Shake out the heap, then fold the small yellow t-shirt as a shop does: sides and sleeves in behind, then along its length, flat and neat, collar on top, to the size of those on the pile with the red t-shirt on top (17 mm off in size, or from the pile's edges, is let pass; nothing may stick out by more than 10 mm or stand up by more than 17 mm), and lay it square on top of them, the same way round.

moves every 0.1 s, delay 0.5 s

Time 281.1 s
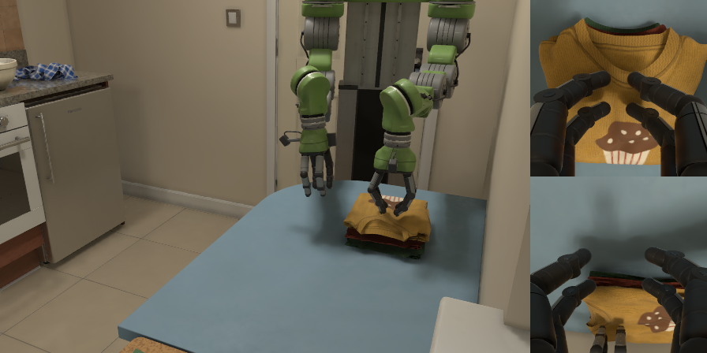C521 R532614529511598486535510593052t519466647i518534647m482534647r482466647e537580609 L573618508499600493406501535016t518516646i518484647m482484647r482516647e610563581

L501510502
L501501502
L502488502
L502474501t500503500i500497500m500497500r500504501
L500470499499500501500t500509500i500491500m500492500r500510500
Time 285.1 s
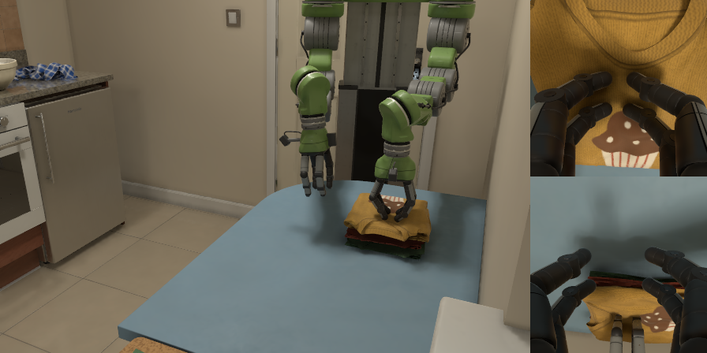C521 R532614529511598486535510593052t519466647i518534647m482534647r482466647e537580609 L576626515501600495406503535014t519515646i518485646m482485646r482513645e612570586

Lt500503502r500507503
Lr500507503
Lr500508503
Lm500498501
hold
hold
Lr500508502
Lm500499500r500509502
hold
hold
Lt499503500m500499500
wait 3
Lt500502501r500508503
hold
hold
Lm500500501
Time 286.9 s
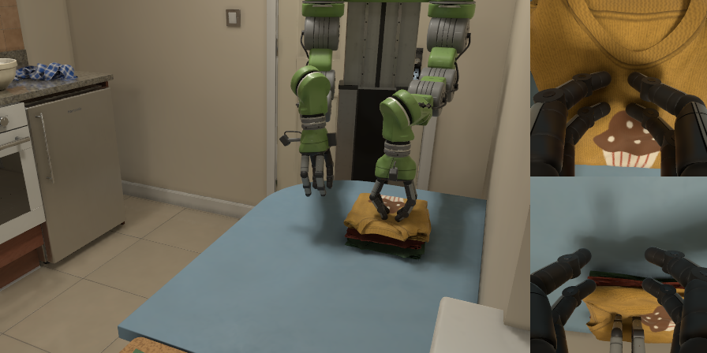C521 R532614529511598486535510593052t519466647i518534647m482534647r482466647e537580609 L576626515501600495406503535016t518516646i518485646m482484647r482516647e612570586

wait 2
Lt501501501
Lm500499499
L500502502
L500495502
L500488502
L500483502
L501480500t499500500m500501500r500503500
L507481491500500502500r500496498
L514482481500500505500t500499499r500493497
L517484476500500506500r500494498
L517484477500500506500r500496499
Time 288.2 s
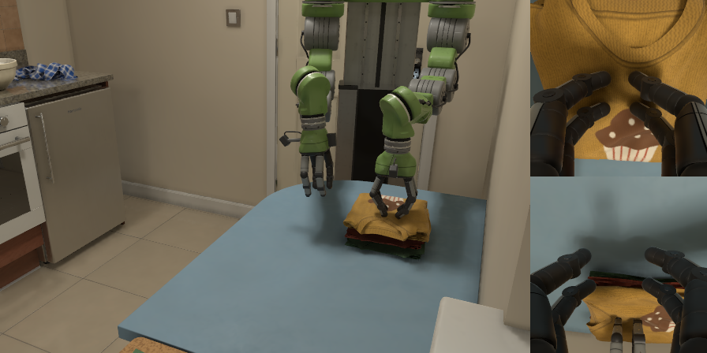C521 R532614529511598486535510593052t519466647i518534647m482534647r482466647e537580609 L576622515501600495406503535017t519517647i518485646m482483646r482522649e611568586

L511490487500500504500
hold
hold
hold
L506505510
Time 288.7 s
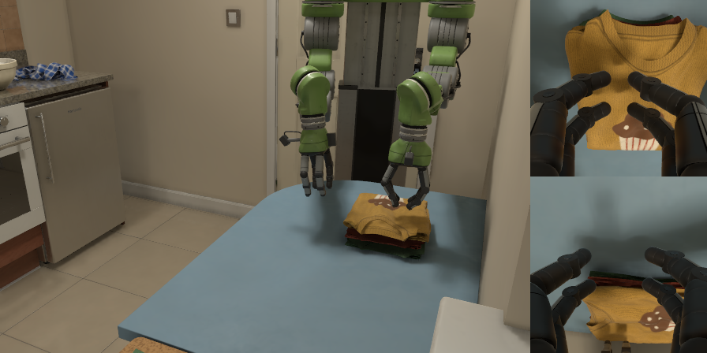C521 R532614529511598486535510593052t519466647i518534647m482534647r482466647e537580609 L581613506494600495406496535016t519516646i518484646m482484646r482517647e615562579

L513512519500500499500
L517515524501500498500
L515514523
L509515516
L504515508
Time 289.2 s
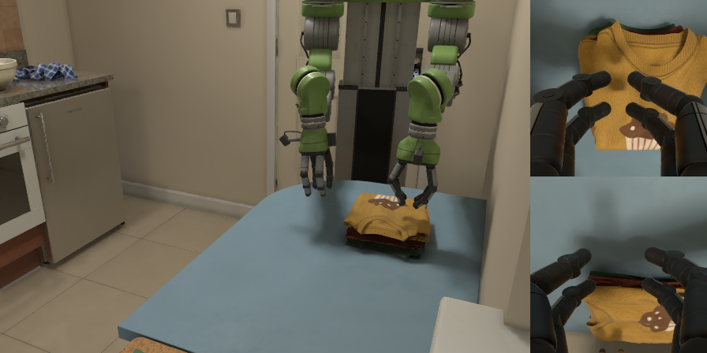C521 R532614529511598486535510593052t519466647i518534647m482534647r482466647e537580609 L583613506493600495406495535016t519516646i518484646m482484646r482516646e617563580

L501515503
L501514503
L502510503
L503504501
L504501500
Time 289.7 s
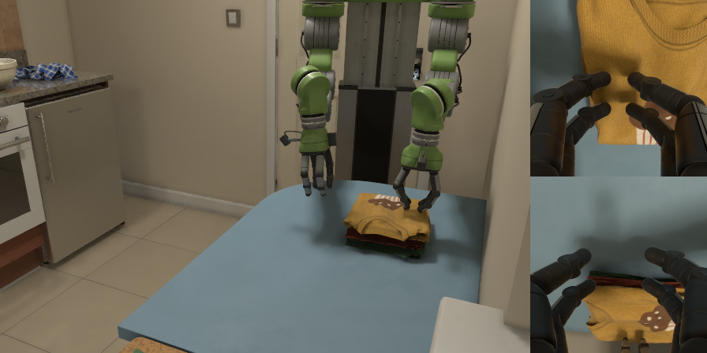C521 R532614529511598486535510593052t519466647i518534647m482534647r482466647e537580609 L589621515494600496406496535016t519516646i518484646m482484646r482516646e621572589

L504501500m500499500
L504502500m500498501
L503502500
L503502500
L503502500i500499501m500497502
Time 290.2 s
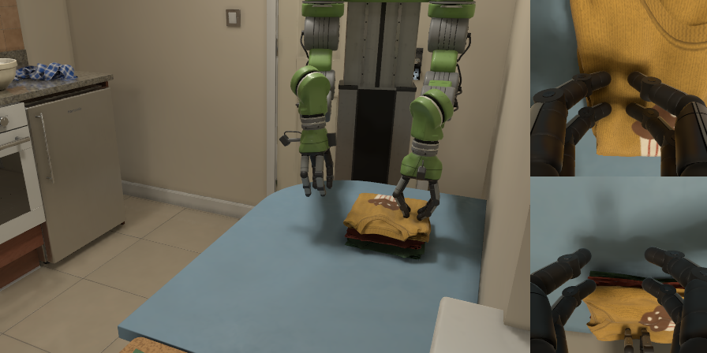C521 R532614529511598486535510593052t519466647i518534647m482534647r482466647e537580609 L589625515494600496406496535016t519516646i518485646m482485646r482516646e621574589

L503502500i500498501m500496502
Lm500495502
Lm500494502
L501502501
Lt499500501m500493502
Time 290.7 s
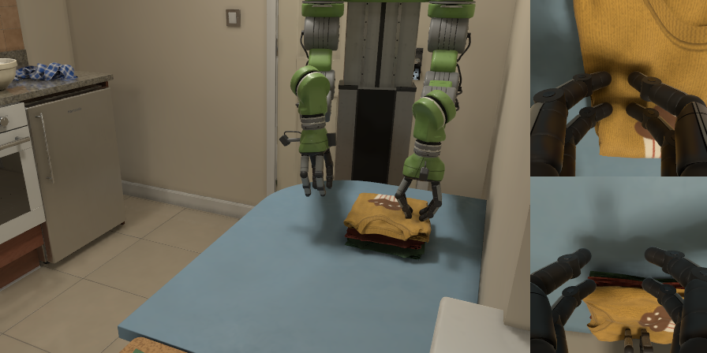C521 R532614529511598486535510593052t519466647i518534647m482534647r482466647e537580609 L591626515494600496406496535015t519516646i518485646m482486646r482516646e622574589

L501500501i500497501r500499501
L501487501m500493502
L500474499
L493477491t500500499i500499500r500499500
L485490483499500500500i500501499m500502499r500500499
L481498478m500504498
L482500478499500501500m500504499
L488506486
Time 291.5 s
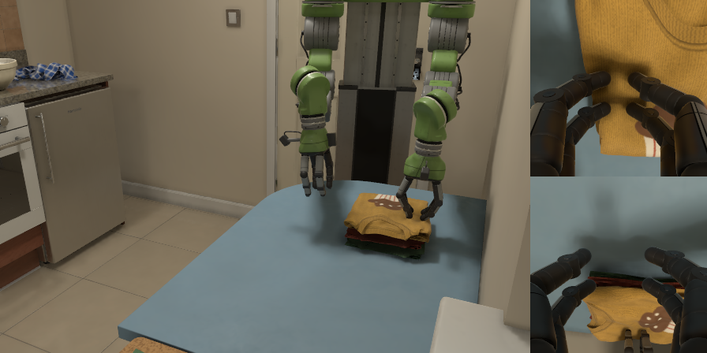C521 R532614529511598486535510593052t519466647i518534647m482534647r482466647e537580609 L591624515494600496406496535017t518516647i518484647m482483647r482516647e622573589

L496514496
L500518502
L501516502
L500510501499500500500
hold
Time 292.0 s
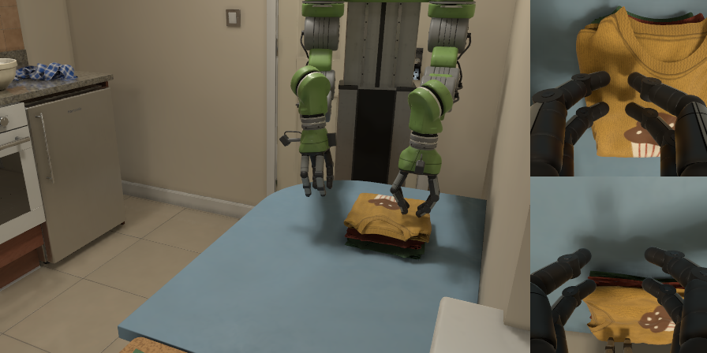C521 R532614529511598486535510593052t519466647i518534647m482534647r482466647e537580609 L583619505494600496406496535016t518516646i518484646m482483647r482516646e616564579

hold
hold
Li500500501
L500499502
L500486502
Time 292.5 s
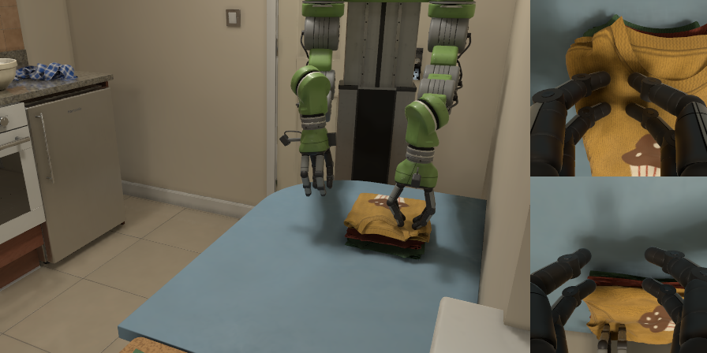C521 R532614529511598486535510593052t519466647i518534647m482534647r482466647e537580609 L583626505494600495406496535016t518516646i518484646m482485646r482516646e616567579

L500475500m500499501
L498478493
L496491487
L497505490
L499514496m500501499
L500518501
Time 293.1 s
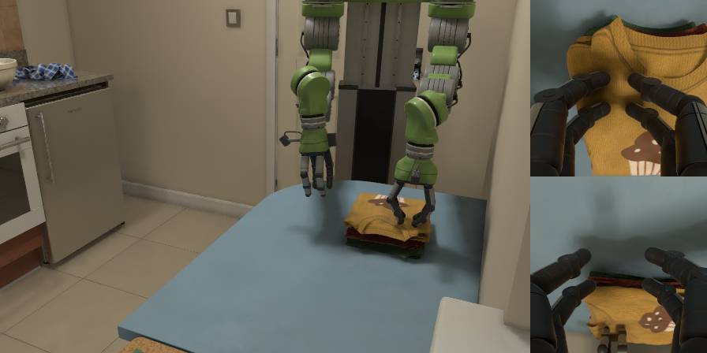C521 R532614529511598486535510593052t519466647i518534647m482534647r482466647e537580609 L583621504494600495406496535016t518516646i518484647m482484647r482516646e616565579

L500516502
L501510502
L501503502
Lm500499501
hold
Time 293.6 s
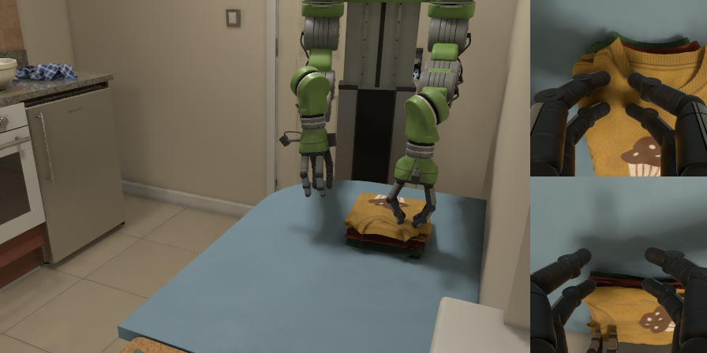C521 R532614529511598486535510593052t519466647i518534647m482534647r482466647e537580609 L581623500494600495406496535016t518516646i518484647m482484647r482516646e614562575

Li500499499
L501499502m500498501
L501486502
L500473503m500498501
L497471507i500500501
L494479513501500500500m500501500
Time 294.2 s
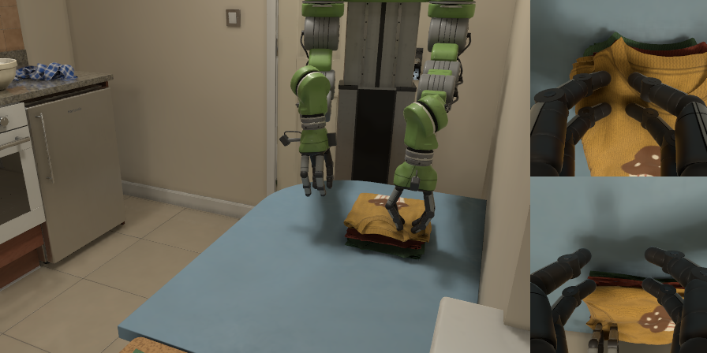C521 R532614529511598486535510593052t519466647i518534647m482534647r482466647e537580609 L581626500494600495406497535016t518516646i518484647m482485646r482516646e614564575

L493484516
L493485515
L496491510501500499500
hold
hold
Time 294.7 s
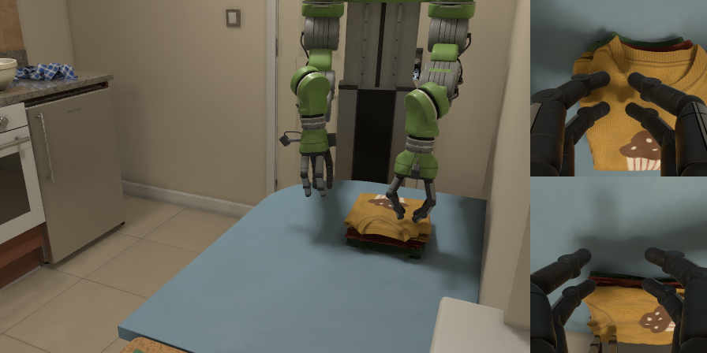C521 R532614529511598486535510593052t519466647i518534647m482534647r482466647e537580609 L580617502494600495406496535017t518516646i518483646m482483647r482516646e614561577

hold
R509499500501500500500t500503500i500497500m500497500r500503500 L504500498500500501500
R518500499502500500500t500509500i500491500m500491500r500508500 L507501495
R523500499502500501500t500513500i500487500m500488500r500512500 L509502494500500502500
R523500499502500501500t500512500i500488500m500488500r500512500 L510503493
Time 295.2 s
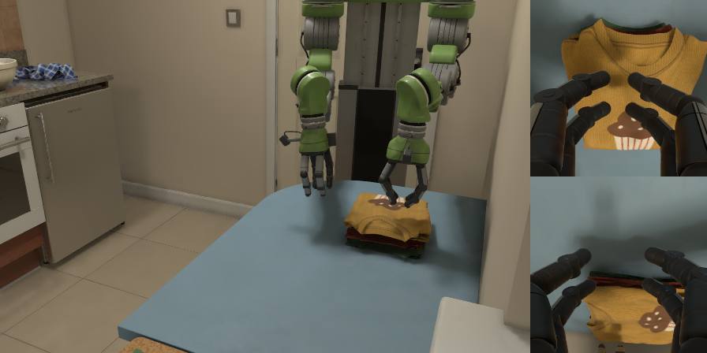C521 R532614529511598486535510593052t519466647i518534647m482534647r482466647e537580609 L578612507495600496406497535016t518516646i518484647m482484647r482516646e613560579

R522500499503500501500t500504499i500495499m500495499r500505499 L510502493500500502500
R522501498503500501500t500507498i500489497m500489497r500510497 L509501493
R522500498503500500500t500501500i500499500m500499500r500501500 L509502494499500501500
R522500498502500500500t500505499i500494499m500494499r500506499 L508502494499500501500
R523502498t500499501i500502501m500502501r500498502 L506504497
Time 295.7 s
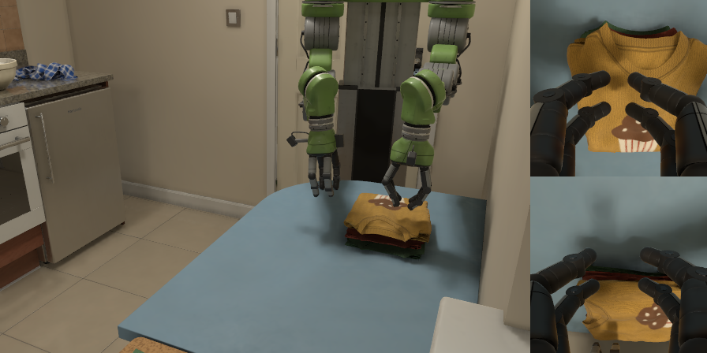C521 R539614528510599488535508593033t519476647i518525647m482525647r482475647e541579608 L580613504493600496406495535016t518516646i518484647m482484647r482516646e615560577

R525504497r500499501 L504504499
R526505497500500500500 L503505500
R526505496 L502505500
R526505496 L502505500
R525505497 L502505500
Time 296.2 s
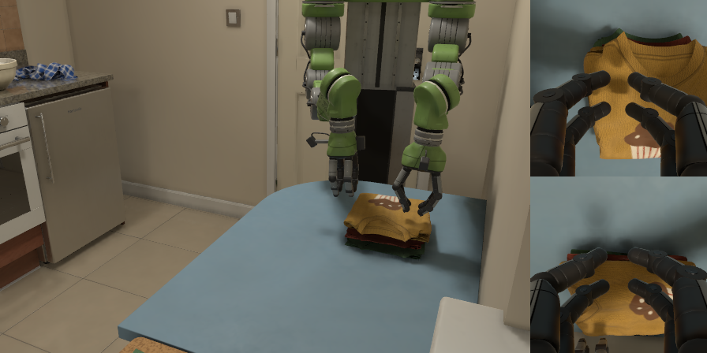C521 R550615527509599493535503594019t519482646i518517646m482517646r482483645e546578605 L584615500491600496406493535016t518516646i518484647m482484647r482516646e617560575

R515507498 L501507501
R506509500 L500510502
R501511501 L499513503
R500511501 L498512502
R500511501 L498512502
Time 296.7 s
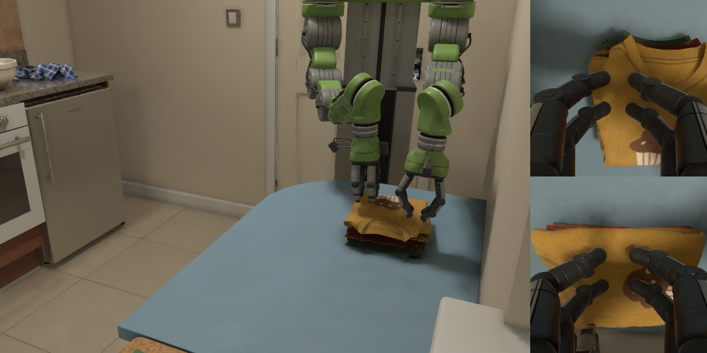C521 R564618525508599493535503594022t519481647i518518646m482519646r482481646e552579602 L586618499491600496406493535016t518516646i518484647m482484647r482516646e618561575

R500509501 L499511502
R501506501 L500507502
R500503501
Ri500501501 Lm500499500
Rt499500500
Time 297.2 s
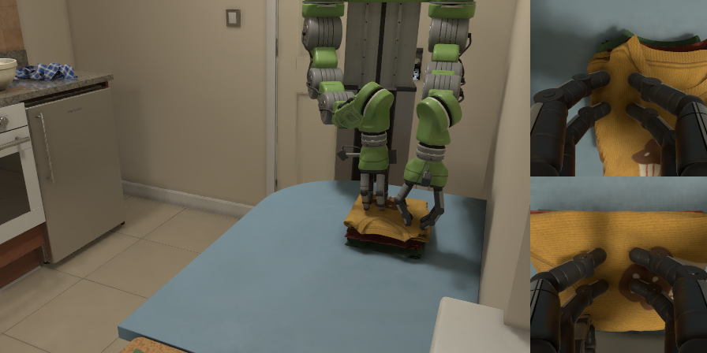C521 R567624524509599493535503594022t519481647i518518646m482519646r482481646e553581603 L585624499491600496406493535016t518516646i518484647m482484647r482516646e617564575

Ri500502501m500501501
Lr500501501
Lm500498501
Li500500499
hold
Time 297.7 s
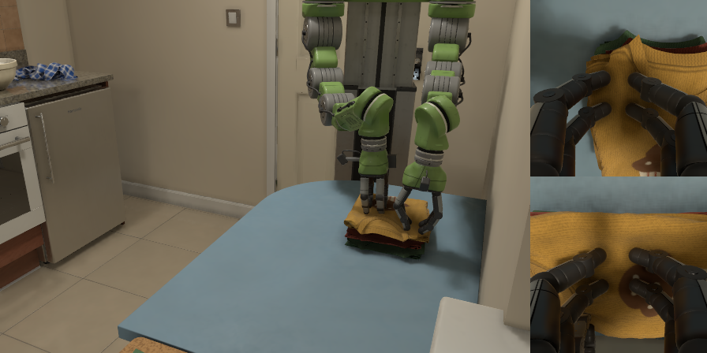C521 R567625524509599493535504594021t519481647i518518646m482519646r482481646e553582603 L585626499491600495406493535016t518516646i518484647m482485646r482515646e617564575

Ri500502501
Lm500498502
hold
Rt501500500 Li500500501
hold
Rr500499501 Lr500502500
Rt500499500
hold
Ri500503501 Lm500497501
hold
hold
hold
Rr500499500
Rm500501500
Lm500497502r500501501
Rt499500501
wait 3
Rt500499500
hold
hold
Lm500496501r500501500
Lr500501500
Lr500501500
Rt501499500 Lr500501500
hold
hold
Lr500500501
Ri500503502
hold
hold
Rt499499500 Li500499500r500501500
Ri500504501m500500499
Rm500500499
Rm500501500 Lr500501500
Rt500499501m500500501
Ri500504501
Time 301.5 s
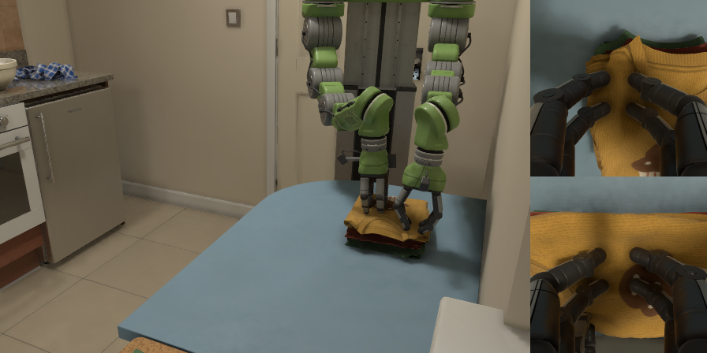C521 R567625524509599493535504594022t518481647i518519647m482519646r482481647e553582603 L585625499491600495406493535017t518516646i518483647m482484647r482516647e617564575

Rm500500501r500498500 Li500500499
hold
hold
Rr500499500
Ri500504501 Li500501501r500501500
Rt501499500
hold
hold
Rm500501500
Rr500499501
hold
Rt499500500
hold
hold
hold
Lr500501501
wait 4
Rt500499501
hold
hold
hold
Rt501499500
Ri500503501 Li500499500
Rr500499500
Rt500499500
R500500502r500499500 L500500502
R500493502r500500501 L500493502r500502500
R500487501 L500486502
R500482501 L501481502i500501500m500498501r500501500
R498482499i500499500r500500499 L502480505m500501500r500499500
R494486494t500501500i500498499m500499500r500500499 L506484512m500503499
R490489488 L509488518
R489490485i500498499 L510491520
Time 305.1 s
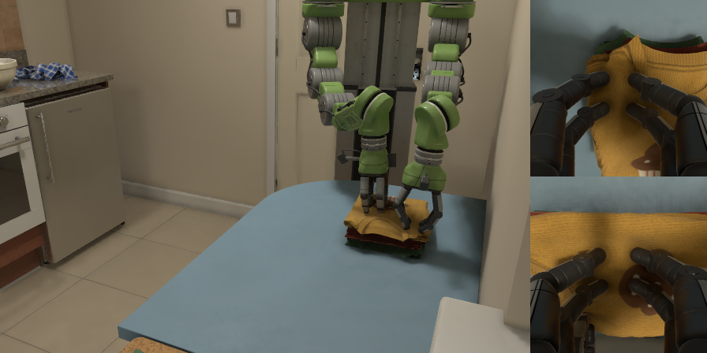C521 R567624524509599493535503594024t519481647i518520647m482519647r482481647e553581603 L585624500491600496406493535017t518516646i518483647m482483647r482516647e617564575

R490492487 L508492517
R494495494 L504496510
hold
R500499501
hold
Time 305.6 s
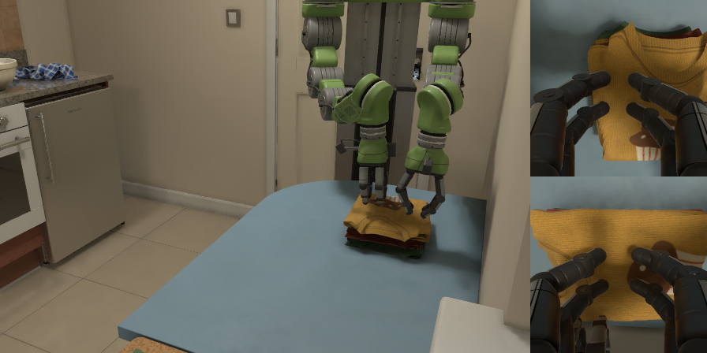C521 R564616520509599493535503594023t519481647i518520647m482519647r482481646e552575598 L587616505491599495407493535016t518516646i518484647m482483647r482516647e620565581

hold
hold
hold
R499499502
hold
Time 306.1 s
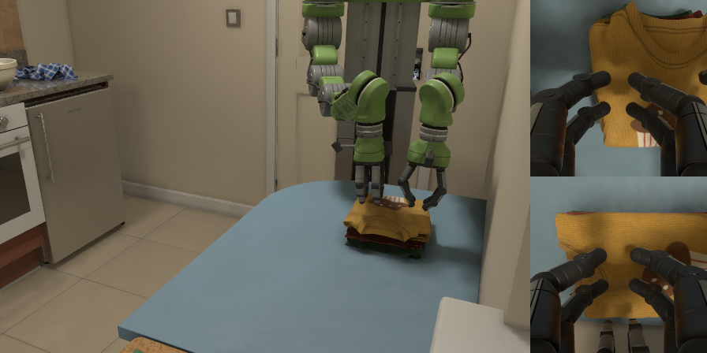C521 R562615517509599493535503594022t519481647i518519646m482519647r482481646e551573596 L589614508491599496406493535016t518516646i518484647m482484647r482516647e620566582

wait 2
R498494506499500500500t500495500i500504500m500505500r500496500 L501494504499500501500t501505500i500495500m500496500r500505500
R495488511498500501500t500490500i500510500m500510500r500490500 L502489508t501510500i500489500m500490500r500510500
R493486513497500501500t500485500i500515500m500515500r500485500 L503486510498500500500t500515500i500484500m500485500r500515500
R493486513497500501500t500483500i500518500m500518500r500482500 L502485509498500500500t500517500i500482500m500482500r500518500
R493486512498500501500t500482500i500519500m500519500r500481500 L501486508498500500500t500518500i500481500m500481500r500519500
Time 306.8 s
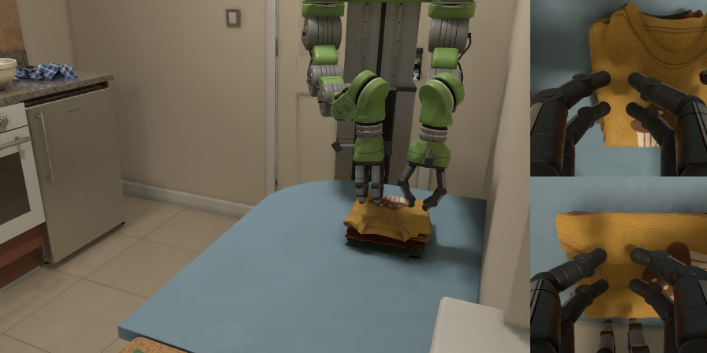C521 R562615517509599493535503594022t519481647i518519646m482519647r482481646e551573596 L589615508491600496406493535016t518516646i518484647m482484647r482516647e620566582

R494486511498500500500t500482500i500519500m500519500r500481500 L502487508498500500500t500518500i500481500m500481500r500519500
R494486511498500500500t500482500i500519500m500519500r500481500 L502488508498500500500t500518500i500481500m500481500r500519500
R494486511497500501500t500487500i500514500m500515500r500486500 L502487508t500516500i500483499m500483499r500517499
R494486512497499501500 L502486509498500500500
R494487513498499501500 L502487509i500494500
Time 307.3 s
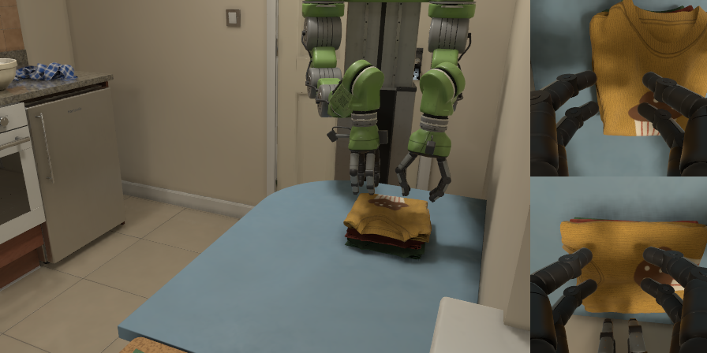C521 R559608523507599488535508593061t519461647i518538647m482538647r482462647e550575602 L590608511490599492407494535056t519536646i518465647m482465647r482535647e622566586

R495489515498500501500 L503489512498500501500m500497500
R496491518497500501500 L505491515498500501500r500501500
R497492520496500502500 L507493517498500500500
R498492521496500502500 L507492517498500500500
R498493520497500501500 L506493517498500501500
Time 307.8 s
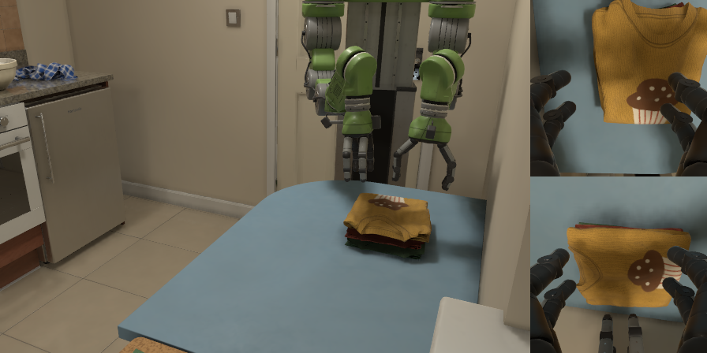C521 R555601528507598483534513593099t519443647i518557647m482558647r482443647e548575608 L591602515490599489407495535099t519558647i518443646m482443646r482557646e623566590

R498493520497500501500 L506493516498500501500
R497493520497500502500 L506493516
R498493520497500502500 L506493516498500501500
R498493520497500502500 L506493517498500501500
R498492520497500501500 L507492517498500501500
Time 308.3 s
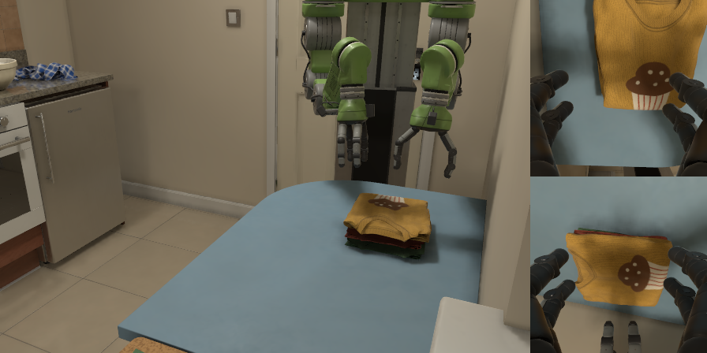C521 R554597538505597476534521592099t519443647i518557647m482558647r482443647e548577618 L593597523489598484407495535100t519558647i518442647m482442647r482558646e626568599

R498492520497500501500e499496523 L507492516e503501507
R497493520497500502500 L506493516498500500500e505505511
R498494520496500502500 L506493516e505505513
R498494520496500502500 L506494517498500501500e505505514
R498492520497500501500 L506492517498500501500e505503513
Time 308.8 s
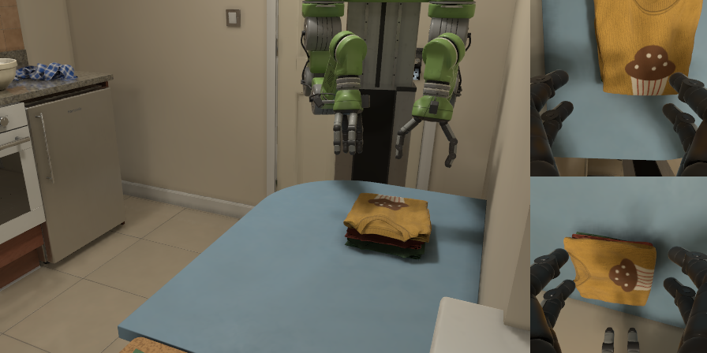C521 R552593548502595470534528590099t519443647i518557647m482558647r482443647e547579628 L596594531487597480407494536100t519558647i518442647m482442647r482558646e629570607

R498492520497500501500 L506492517498500501500e505503513
R497493520497500502500 L506493516
R497493520497500502500 L506493516498500501500
R498492520497500501500 L506493516
R498494519497500501500 L506495515498500501500
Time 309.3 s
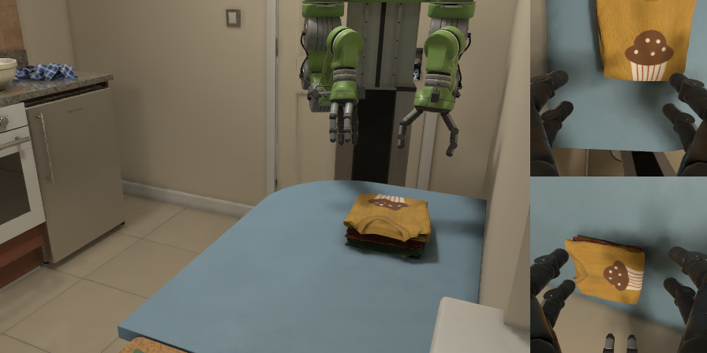C521 R550590558499593463533535588099t519443647i518557647m482558647r482443647e547580640 L599590539485596476407495536100t519558647i518442647m482442647r482558646e632573614

R499496512498500501500 L504497510
hold
hold
hold
hold
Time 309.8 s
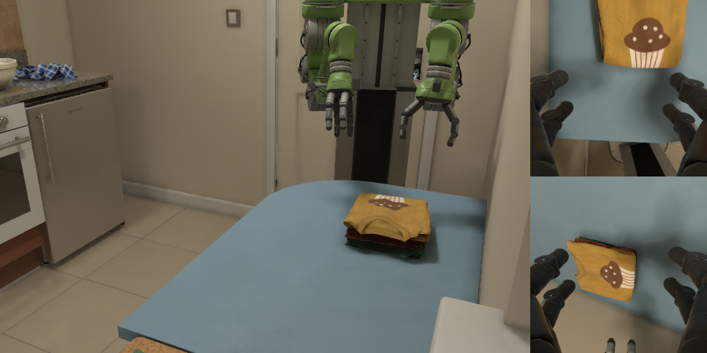C521 R549586568497590457532541585099t519443647i518557647m482558647r482443647e546582650 L602587547484595473407494536100t519558647i518442647m482442647r482558646e634576620

hold
hold
hold
hold
hold
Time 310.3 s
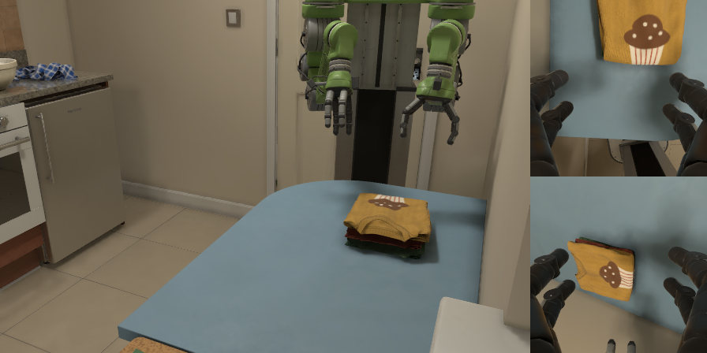C521 R549586568497590457532542585099t519443647i518557647m482558647r482443647e546582651 L603587548484595473407494536100t519558647i518442647m482442647r482558646e634576621

hold
hold
hold
hold
hold
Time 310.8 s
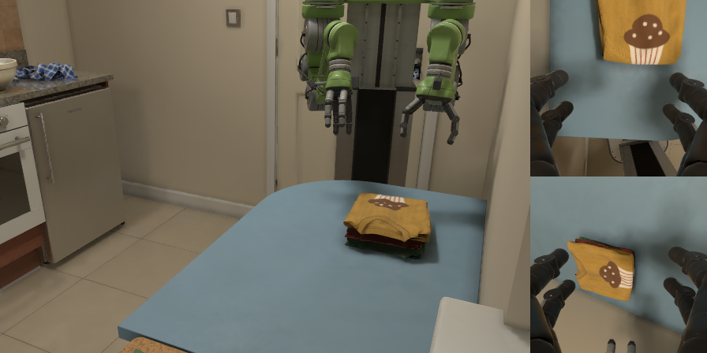C521 R549586568497590457532542585099t519443647i518557647m482558647r482443647e546582651 L603587548484595473407494536100t519558647i518442647m482442647r482558646e634576621

hold
hold
hold
hold
hold
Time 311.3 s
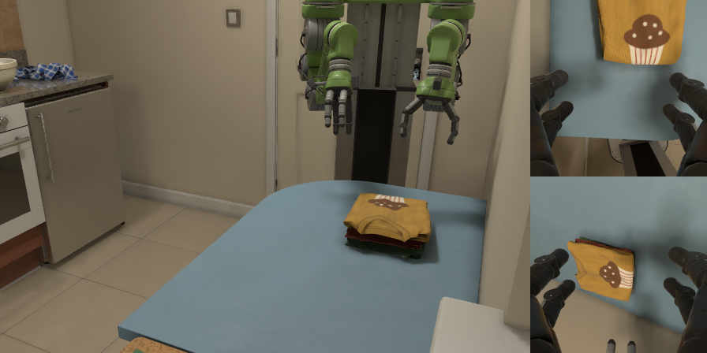C521 R549586568497590457532542585099t519443647i518557647m482558647r482443647e546582651 L603587548484595473407494536100t519558647i518442647m482442647r482558646e634576621

done
